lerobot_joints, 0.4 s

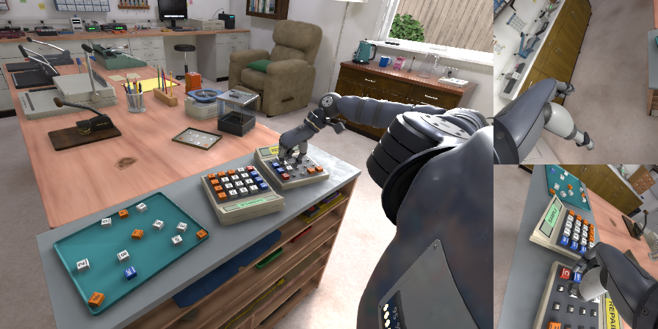R joints 103 130 -107 99 113 -63 -62, 226 -604 75, 0 0 -100, 92 39 0, 10, tips 15 28 123, 15 64 124, 7 43 72, -10 40 65, -21 40 58. L joints 88 51 -61 120 68 -98 61, 503 196 294, 0 0 -100, -100 0 0, 96, tips 15 12 123, 21 -106 124, 4 -106 125, -13 -107 122, -28 -104 102. Torso joints 617. Base. Camera 255 123 534, 13 -83 -55, -98 -19 6
{"right_j1.pos": 102.7, "right_j2.pos": 130.3, "right_j3.pos": -107.5, "right_j4.pos": 99.1, "right_j5.pos": 112.8, "right_j6.pos": -63.1, "right_j7.pos": -61.7, "right_grip.pos": 11, "right_thumb_x.pos": 15.4, "right_thumb_y.pos": 28.2, "right_thumb_z.pos": 123.4, "right_index_x.pos": 15.4, "right_index_y.pos": 63.5, "right_index_z.pos": 124.4, "right_middle_x.pos": 6.5, "right_middle_y.pos": 43.1, "right_middle_z.pos": 72.5, "right_ring_x.pos": -10.0, "right_ring_y.pos": 40.2, "right_ring_z.pos": 64.8, "right_little_x.pos": -21.3, "right_little_y.pos": 39.5, "right_little_z.pos": 58.4, "left_j1.pos": 87.9, "left_j2.pos": 51.4, "left_j3.pos": -61.1, "left_j4.pos": 120.1, "left_j5.pos": 68.1, "left_j6.pos": -98.4, "left_j7.pos": 60.9, "left_grip.pos": 100, "left_thumb_x.pos": 15.1, "left_thumb_y.pos": 12.0, "left_thumb_z.pos": 123.1, "left_index_x.pos": 21.1, "left_index_y.pos": -105.7, "left_index_z.pos": 124.2, "left_middle_x.pos": 4.0, "left_middle_y.pos": -106.2, "left_middle_z.pos": 125.3, "left_ring_x.pos": -12.5, "left_ring_y.pos": -106.9, "left_ring_z.pos": 121.5, "left_little_x.pos": -28.1, "left_little_y.pos": -104.4, "left_little_z.pos": 102.2, "t1.pos": 617.0, "forward.pos": 0.0, "left.pos": 0.0, "turn_left.pos": 0.0}

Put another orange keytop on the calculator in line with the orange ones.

{"right_j1.pos": 95.5, "right_j2.pos": 124.1, "right_j3.pos": -107.8, "right_j4.pos": 114.3, "right_j5.pos": 95.0, "right_j6.pos": -44.3, "right_j7.pos": -22.2, "right_grip.pos": 15, "right_thumb_x.pos": 15.4, "right_thumb_y.pos": 26.2, "right_thumb_z.pos": 124.4, "right_index_x.pos": 15.4, "right_index_y.pos": 67.5, "right_index_z.pos": 125.4, "right_middle_x.pos": 5.8, "right_middle_y.pos": 43.1, "right_middle_z.pos": 74.3, "right_ring_x.pos": -10.0, "right_ring_y.pos": 40.2, "right_ring_z.pos": 65.8, "right_little_x.pos": -21.4, "right_little_y.pos": 39.5, "right_little_z.pos": 59.4, "left_j1.pos": 88.2, "left_j2.pos": 51.3, "left_j3.pos": -61.0, "left_j4.pos": 119.9, "left_j5.pos": 68.4, "left_j6.pos": -98.7, "left_j7.pos": 60.8, "left_grip.pos": 100, "left_thumb_x.pos": 15.1, "left_thumb_y.pos": 12.0, "left_thumb_z.pos": 123.1, "left_index_x.pos": 21.1, "left_index_y.pos": -105.7, "left_index_z.pos": 124.2, "left_middle_x.pos": 4.0, "left_middle_y.pos": -106.2, "left_middle_z.pos": 125.3, "left_ring_x.pos": -12.5, "left_ring_y.pos": -106.9, "left_ring_z.pos": 121.5, "left_little_x.pos": -28.1, "left_little_y.pos": -104.4, "left_little_z.pos": 102.2, "t1.pos": 613.7, "forward.pos": 0.1, "left.pos": 0.0, "turn_left.pos": 0.0}
